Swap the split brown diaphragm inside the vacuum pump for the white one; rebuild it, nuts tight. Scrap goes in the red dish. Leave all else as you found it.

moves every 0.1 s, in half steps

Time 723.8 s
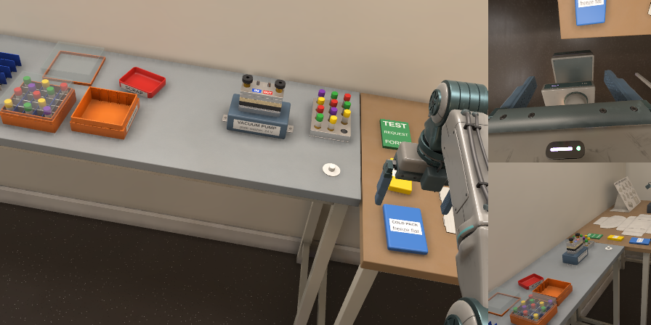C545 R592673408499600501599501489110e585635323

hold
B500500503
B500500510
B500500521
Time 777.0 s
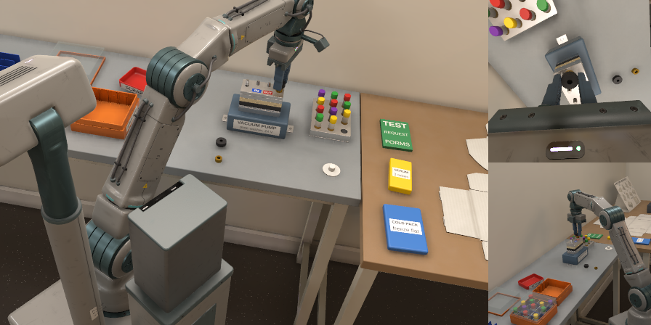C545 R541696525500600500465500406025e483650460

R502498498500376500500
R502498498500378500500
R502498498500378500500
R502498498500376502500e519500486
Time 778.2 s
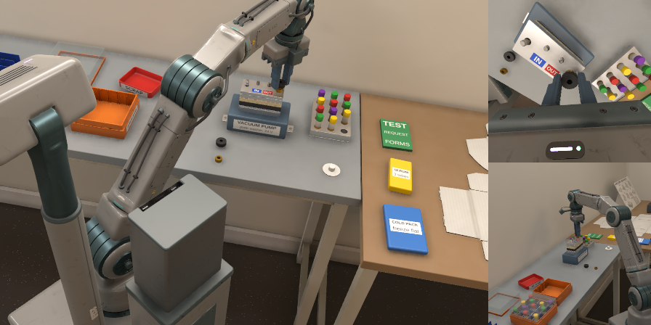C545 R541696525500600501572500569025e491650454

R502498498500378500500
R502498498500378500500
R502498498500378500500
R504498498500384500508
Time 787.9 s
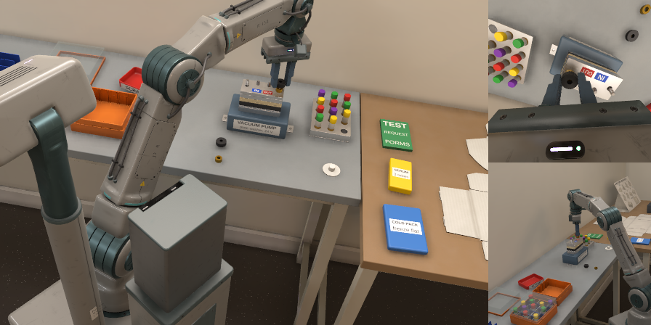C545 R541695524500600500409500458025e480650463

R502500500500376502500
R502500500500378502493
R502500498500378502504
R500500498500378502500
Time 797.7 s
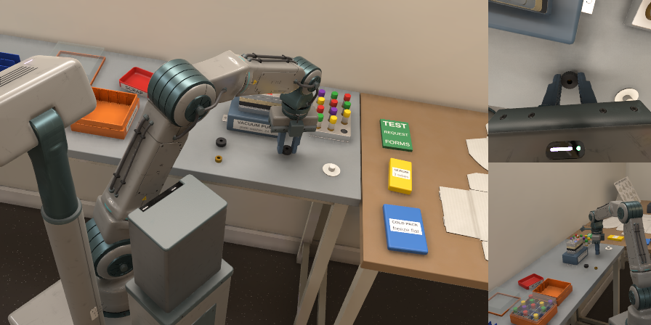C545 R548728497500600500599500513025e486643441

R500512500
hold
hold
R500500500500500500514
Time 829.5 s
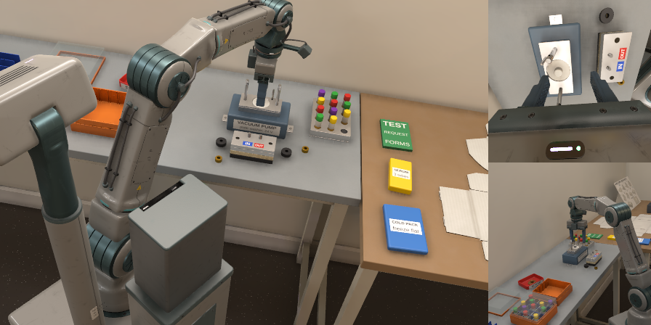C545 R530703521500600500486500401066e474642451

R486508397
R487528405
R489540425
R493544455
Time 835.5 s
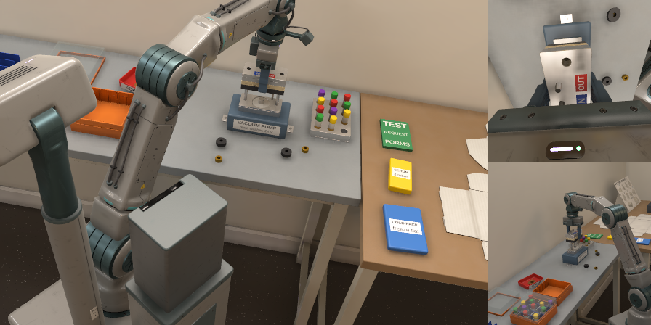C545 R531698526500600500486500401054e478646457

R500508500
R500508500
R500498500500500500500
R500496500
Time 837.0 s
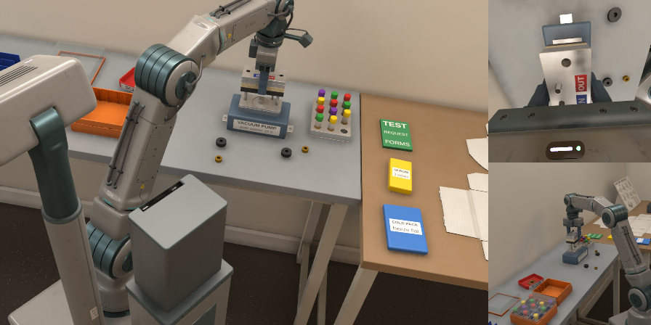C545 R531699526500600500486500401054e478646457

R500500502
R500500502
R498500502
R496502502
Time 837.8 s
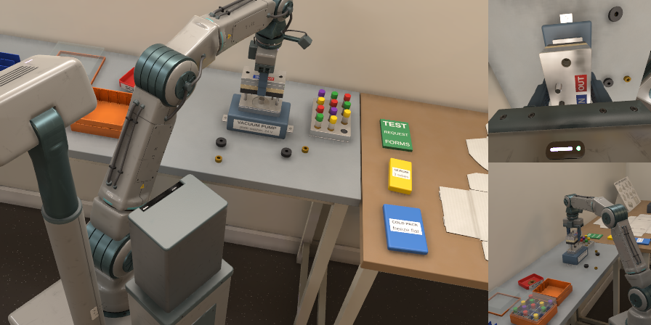C545 R531700526501600500485500401054e477646457

hold
R500498500
hold
R500498500
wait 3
R500500500
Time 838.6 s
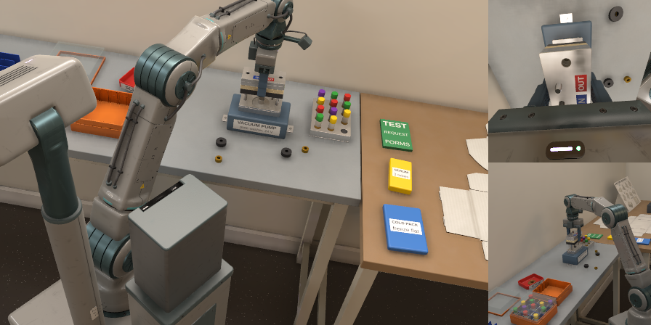C545 R531700526500600500485500401054e478646457

R500506498
R500508498
R500508500
R500508500
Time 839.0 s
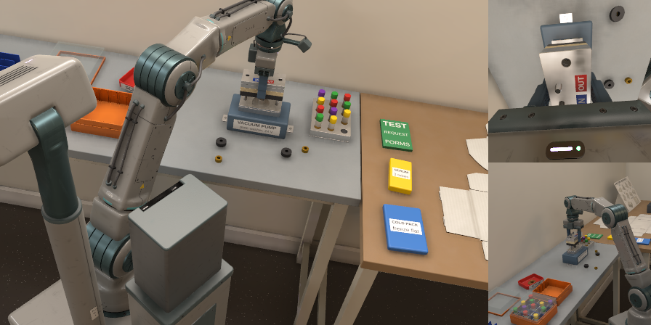C545 R531702526500600500486500401054e477646457

R500510500
R500508498
R500508498
R500508500
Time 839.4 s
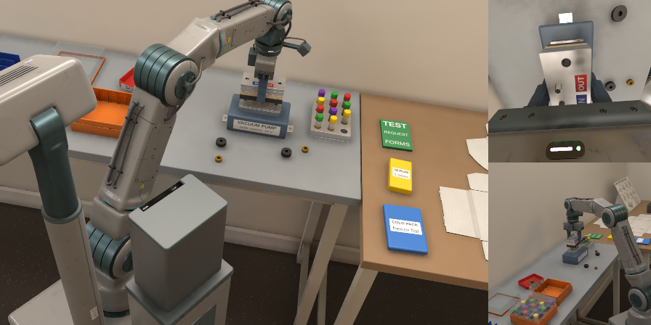C545 R531705526500600500486500401054e477646457

R498508500
R498508500
R500508500
R500510500
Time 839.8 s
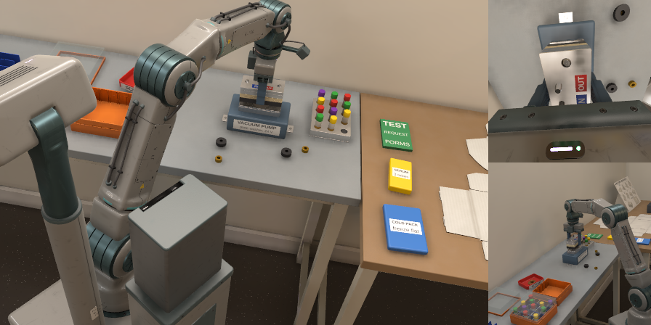C545 R531707526500600500486500401054e477646457

R500510500
R500508498
R500508498
R500508500
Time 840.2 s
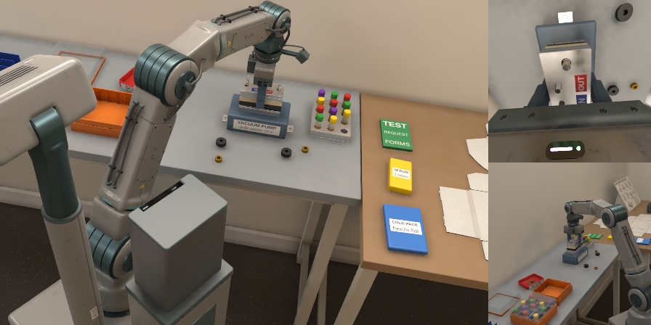C545 R531710526500600500485500401054e477646457

R500508500
R500498500500500500500
hold
hold
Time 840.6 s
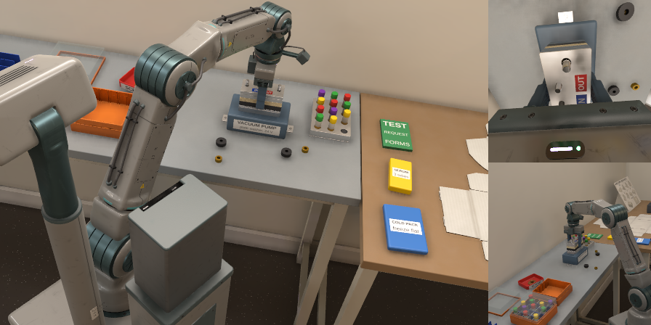C545 R531710526500600501485501401054e478646457

hold
hold
hold
R500498500500500500514
hold
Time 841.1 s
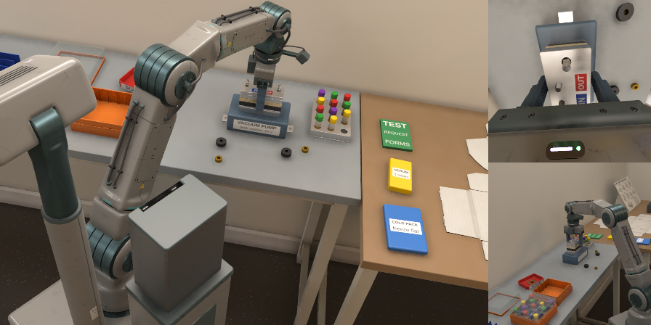C545 R531710526500600501485501401068e477646457

R498500500498500500500
R498490500
R500474500
R500454498
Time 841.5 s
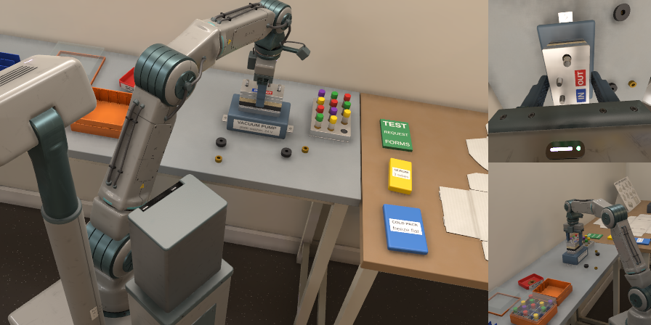C545 R531707526500600500486500401068e477646457

R500438500
R502430498500498500500
R507432493500498500462
R528446479500496500500
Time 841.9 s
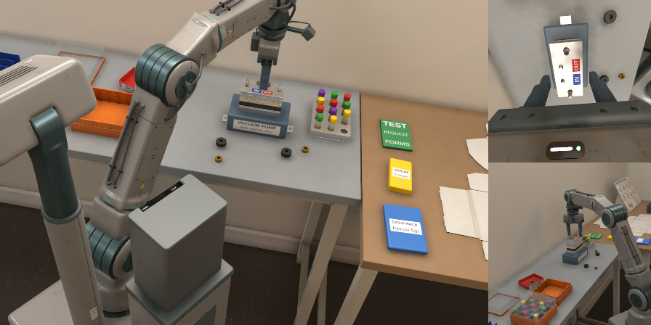C545 R531694526500600500486500401062e478646457

R554462462500494500500
R580488443500490500500
R593512429500486500500
R596538427500484500500
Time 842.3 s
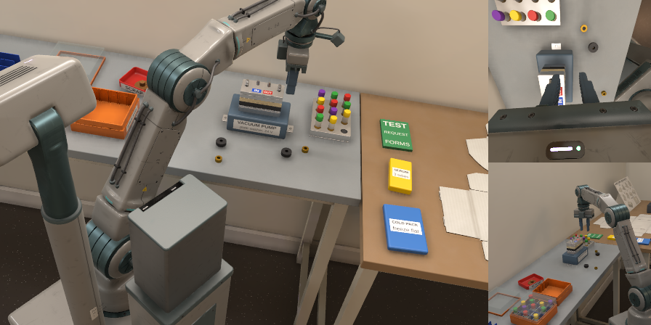C545 R546690514500600500494500400030e484647455

R589560433500484500500
R567578450500488500500
R543588467500490500500
R520588484e513504492
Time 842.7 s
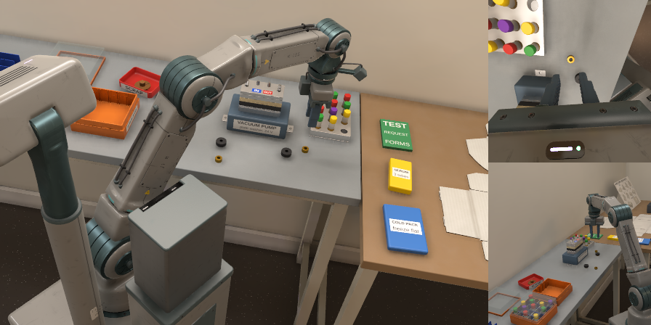C545 R561708503500600500504500400030e490649452

R507582495e510502497
R500568500
R498552502
R498530500
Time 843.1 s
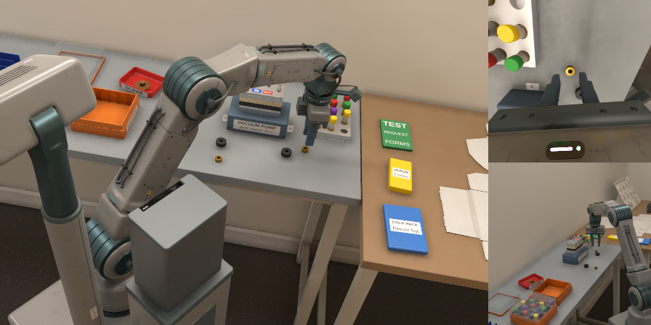C545 R562721503500600500504500400030e491649452

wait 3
R500500500
hold
hold
R502500500
hold
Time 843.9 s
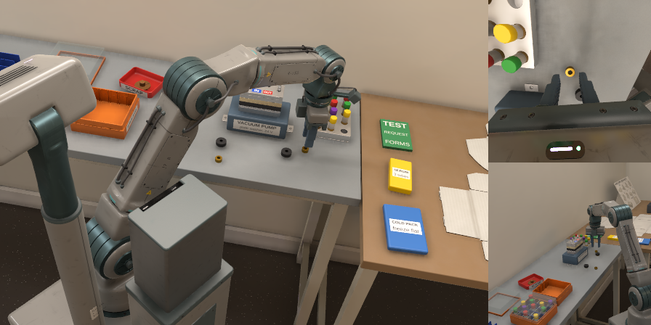C545 R562722503500600500504500400030e491649453

hold
hold
R500518498
R498536498
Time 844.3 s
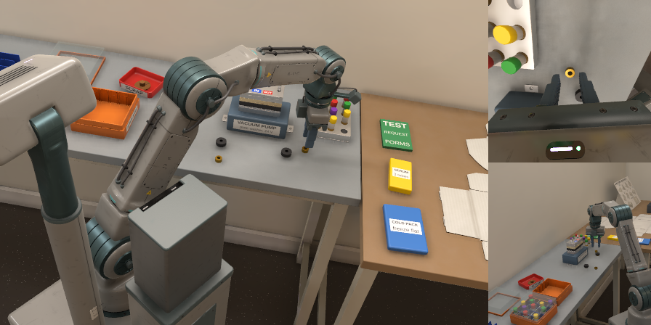C545 R562723502500600500504500400030e491649453

R498540498
R498532500
R500518500
R500506500
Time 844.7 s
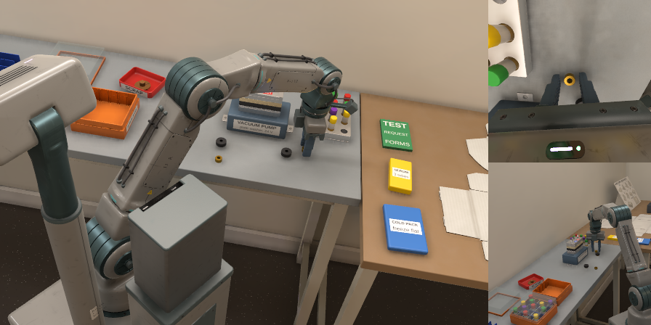C545 R562730502500600500504500400030e492650454

hold
R500500498500500500482
R500500500
hold
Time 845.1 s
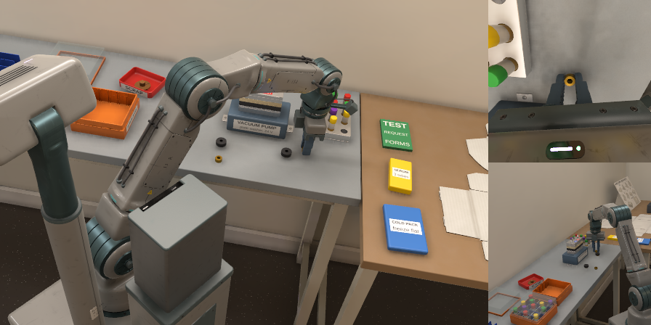C545 R562730502500600500504500400017e492650454

hold
hold
R500500500500500500493
R500500500500500500504
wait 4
R500486500
R500468500
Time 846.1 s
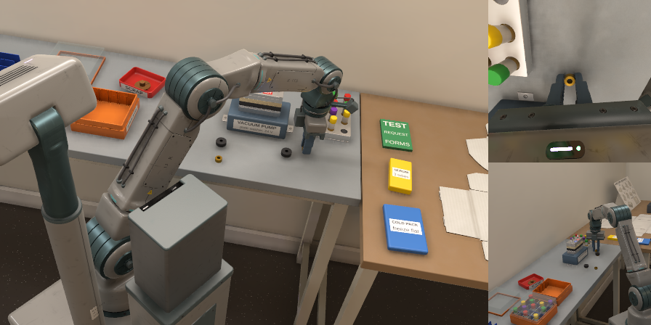C545 R562729502500600500504500400017e492650453

R494446505500502500500
R487432512500506500500
R475414527500510500500
R464404538500512500500
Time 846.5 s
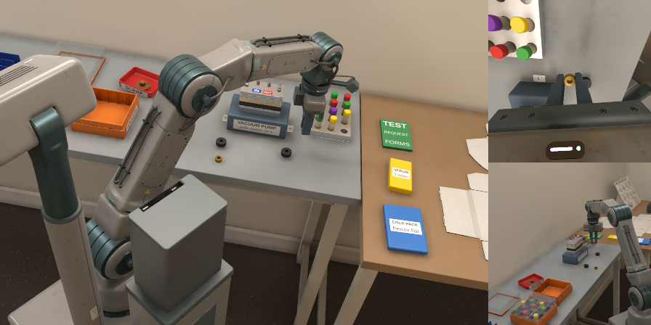C545 R559715505500600500500500400017e489648453

R453404550500514500500
R448412556500514500500
R446424558498512500500
R448438556498510500500
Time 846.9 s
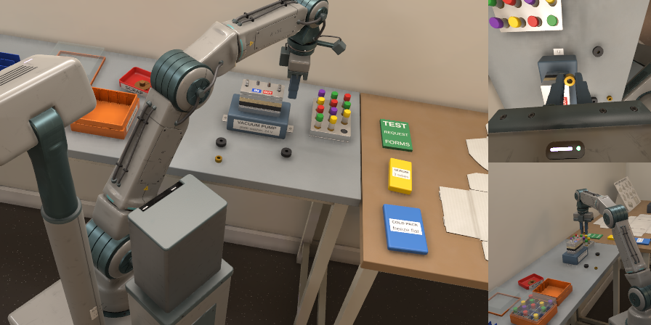C545 R548696516500600500490500400017e485649457

R457462547500508500500
R466484536502506500500
R482506520
R493520507
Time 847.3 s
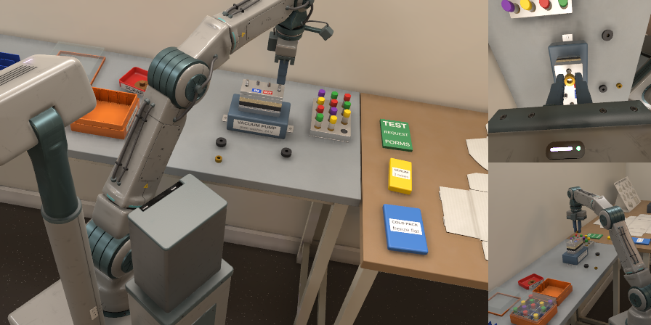C545 R541692524500600500486500401017e483650461

R498516500e503500494
Re506500495
R500500500
hold
hold
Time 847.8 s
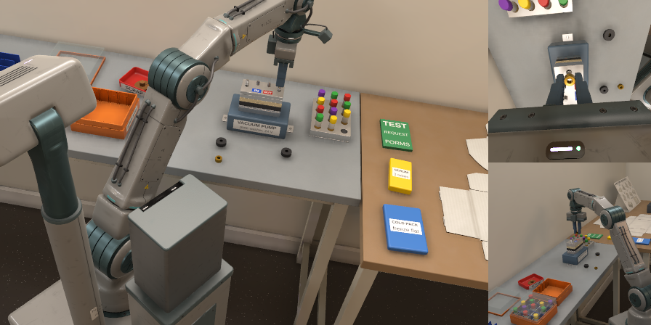C545 R541694525500600500486500401017e484650460

R500504500
R500510500
R500512500
R502510500
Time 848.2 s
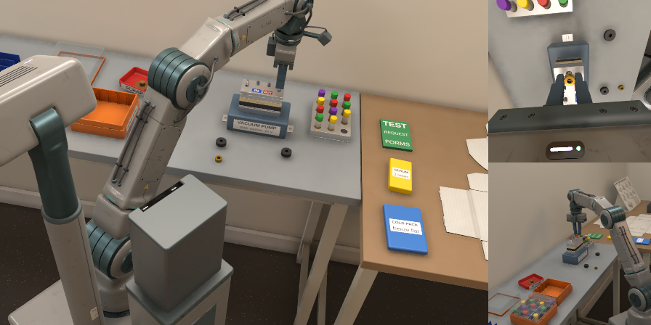C545 R541696525500600500486500401017e483649460

R500510500
R500512500
R500512500
R500510500
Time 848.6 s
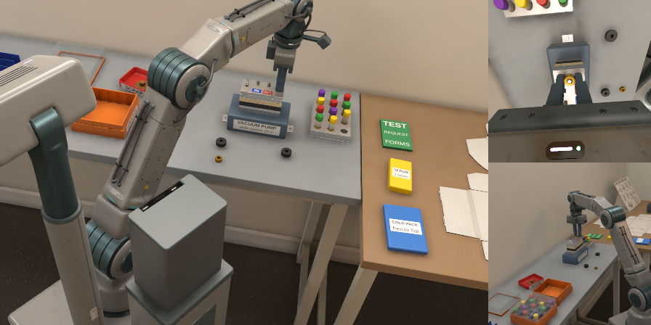C545 R541698525500600500486500401017e483649460

R500510500
R500512500
R500512500
R500512500
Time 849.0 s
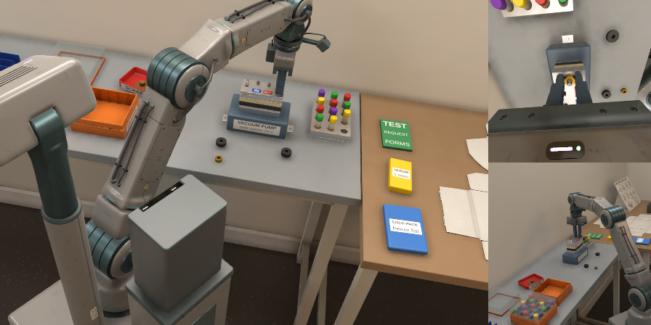C545 R541700525500600500486500401017e483649459

R500500500
hold
hold
hold
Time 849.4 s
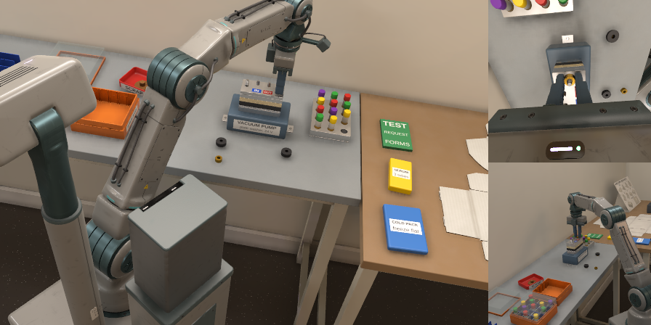C545 R541700525500600500486500401017e483649459

hold
hold
R500500500500500500511
hold
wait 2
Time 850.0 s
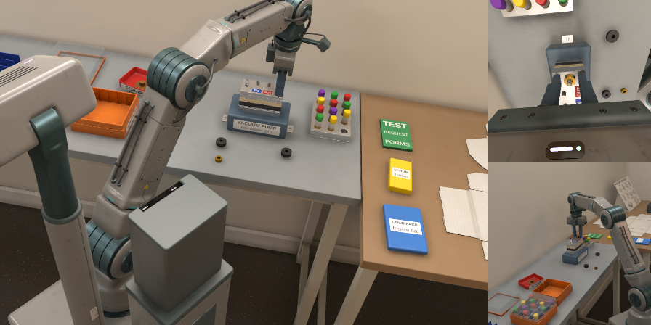C545 R541700525500600500486500401028e483649460

R500496500
R500482500
R500470498500496500500
R501460490500484500500
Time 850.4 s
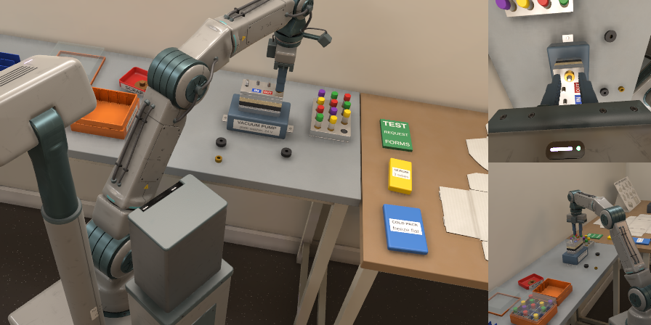C545 R541695524500600500488500401028e483649460

R505458477500466500513
R513474454500444502500
R517496438498428502500
R518518431498416500500
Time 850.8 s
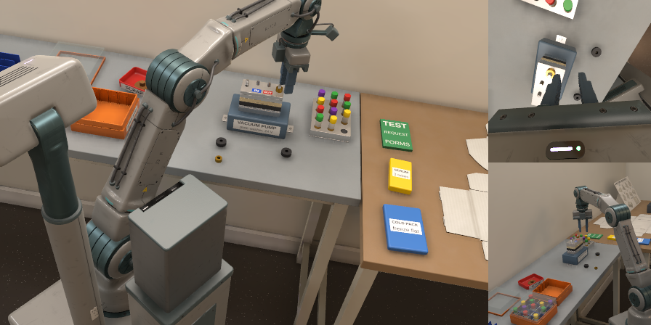C545 R544692514500600500531500405028e483647454

R515532438500410500500
R516542444500408502500
R513550452500408502500
R511558458500410500500
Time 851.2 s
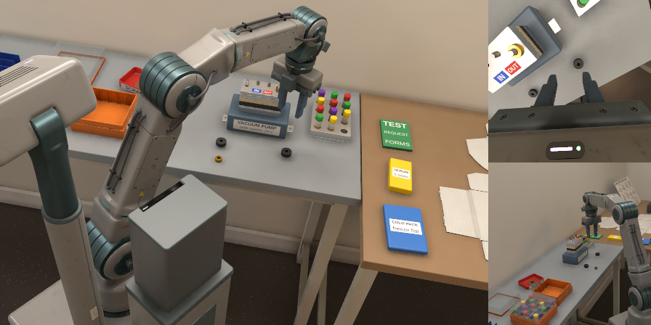C545 R547701503500600500584500445041e482643445

R508562463500410500500
R507570471500412500500
R506572479500420500500
R503560488500440500500e515502492
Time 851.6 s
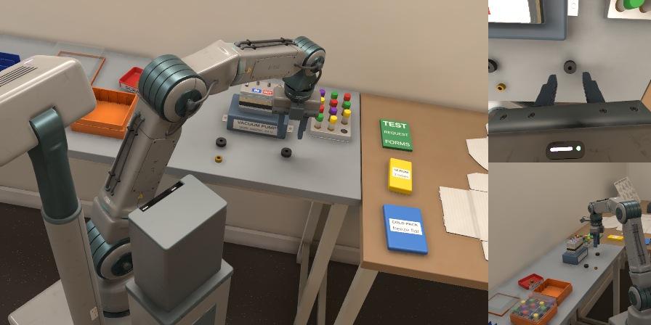C545 R548714497500600500600500497041e482642442

R501542494500464500500
R500520498500484500500
hold
hold
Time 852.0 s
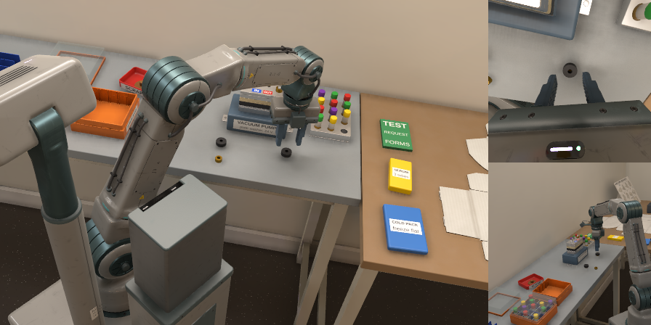C545 R548720497500600500599500514041e484642441

R500514500
R500528502
R500534502
R500532500
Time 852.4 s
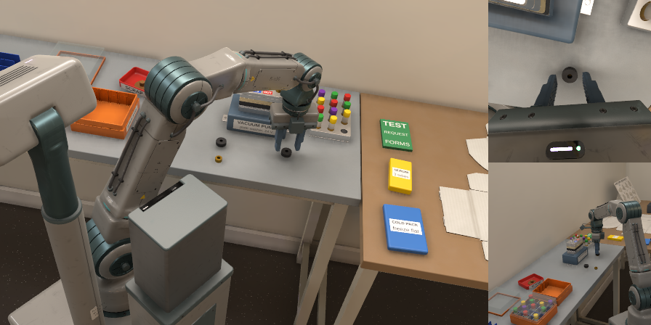C545 R548726497500600500599500513041e484643442

R500528500
R500522500
R500512500
R500504500
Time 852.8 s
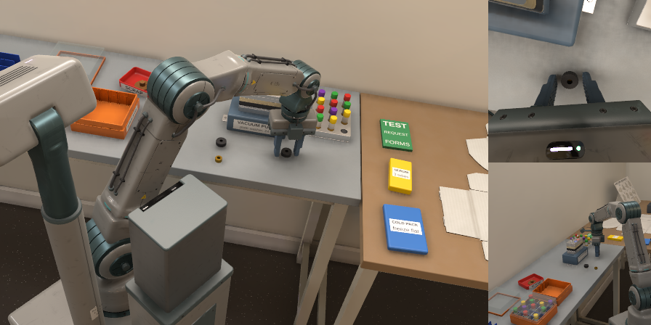C545 R548729497500600500599500513041e485643443

hold
R500500500500500500480
hold
hold
hold
hold
R500500500500500500493
R500500500500500500504
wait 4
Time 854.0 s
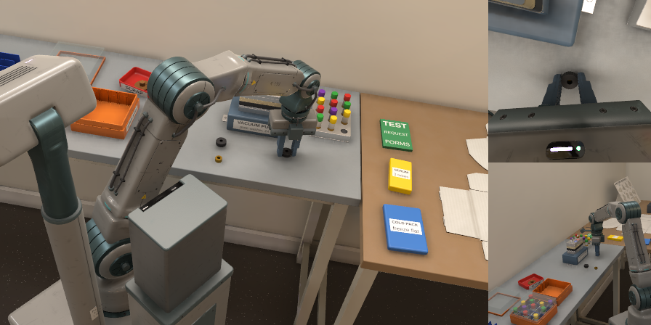C545 R548730497500600500599500513025e486643443

R500484500500496500500
R500466500500488500500
R498440502500470500500
R498422504500448500500
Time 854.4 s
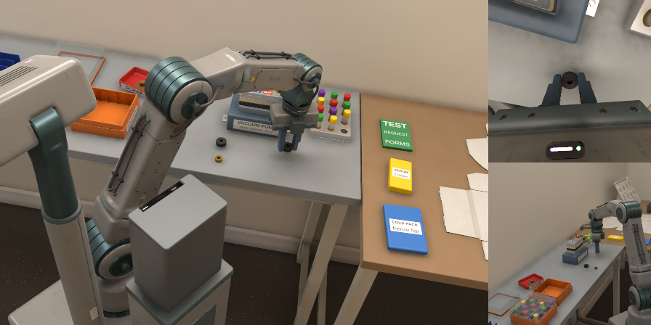C545 R548723497500600500597500524025e484643442

R497410508500428500500
R496408515500414502500
R495412523500410502500
R493418529500408500500
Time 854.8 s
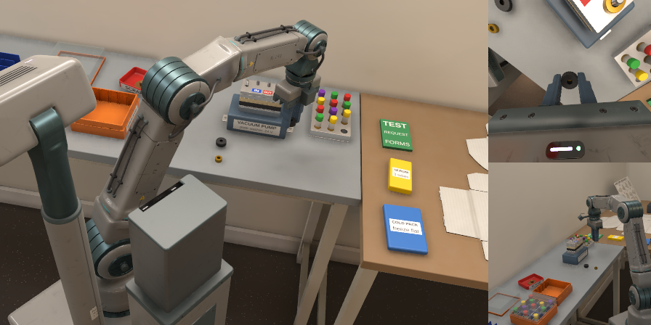C545 R547704500500600500567500574025e484642440

R490426539500408500500
R486434550500410500500e529518521
R483448564500410502500e534524532
R480462575500412502500e533530547
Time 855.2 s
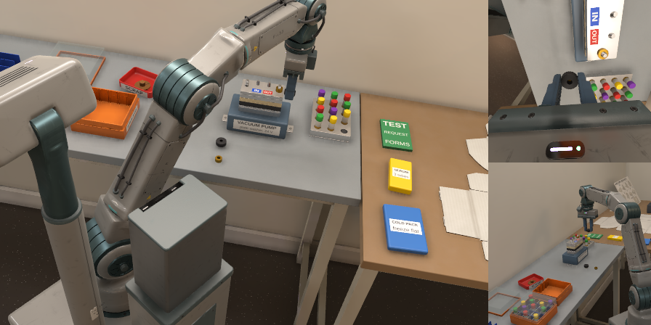C545 R545689510500600500507500600025e489646445

R479490579500424500500e528530549
R482518569500440500500
R489530542500462500500
R494532519500480500500
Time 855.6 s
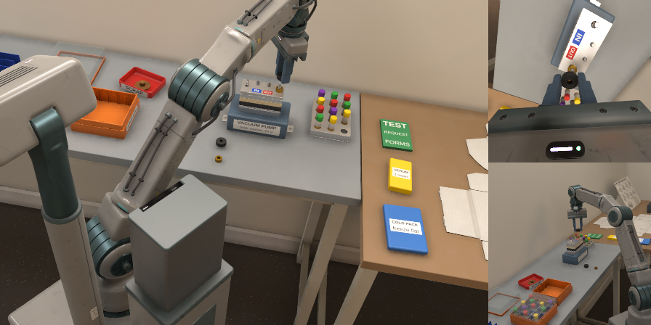C545 R541691524500600499463501593025e493651453

R498520504
R500508500
hold
hold
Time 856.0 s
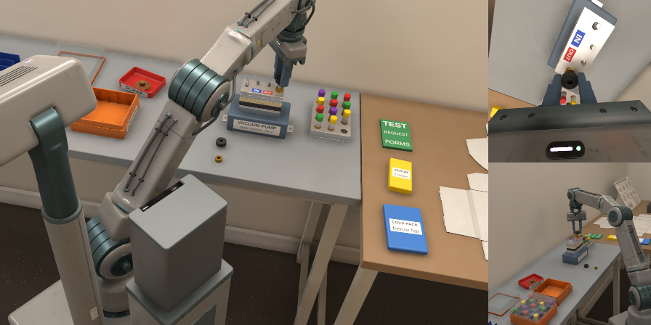C545 R541693525500600499460500592025e493651453

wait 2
R500502500
R500506500
R500510500
R500512500
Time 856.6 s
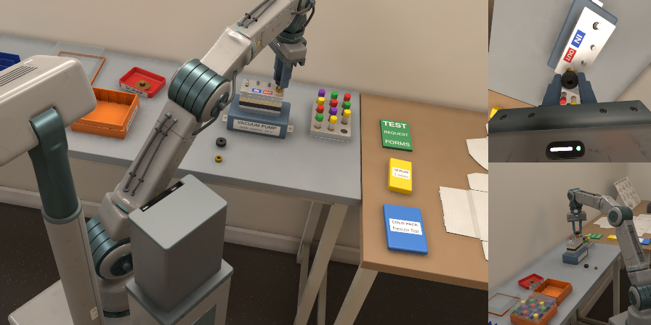C545 R541694525500600499460500592025e493651453

R500512500
R500512500
R500500500
hold
hold
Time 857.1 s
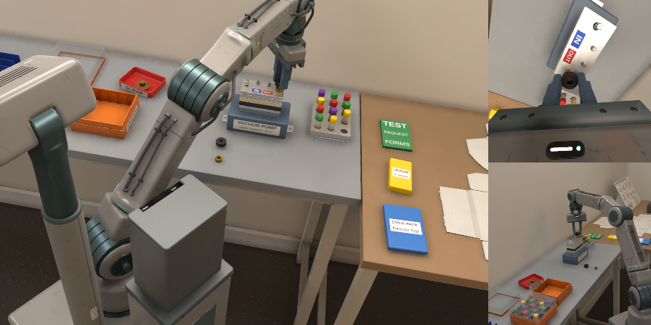C545 R541695525500600500460500592025e493651453

hold
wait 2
R502500500500550500500
R502502498500598498500
R502502498500620498500
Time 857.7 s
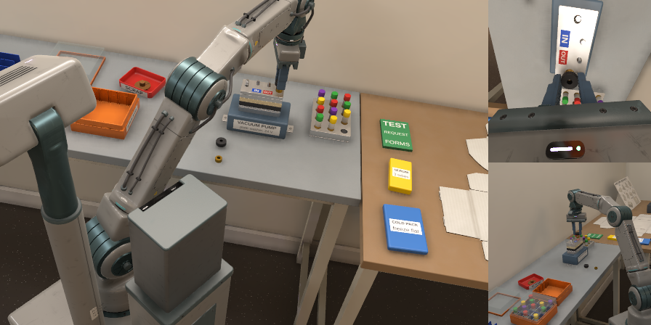C545 R541695525500600500504500600025e492650453

R502502498500622498500
R502502498500622498500
R502502498500622498500
R502502498498624498500
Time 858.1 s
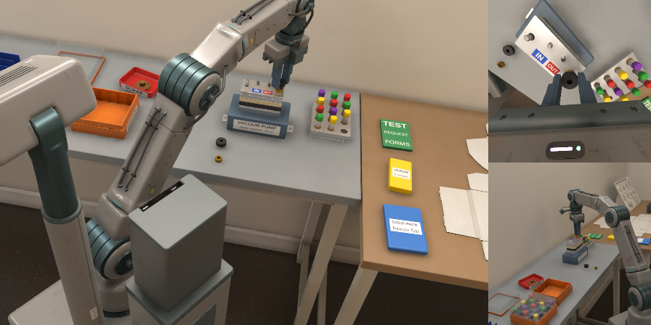C545 R541695525500600500581500559025e489650456

R502502498498624498500
R502502498500622498500
R502502498500622498500e491498505
R502502498498622498500
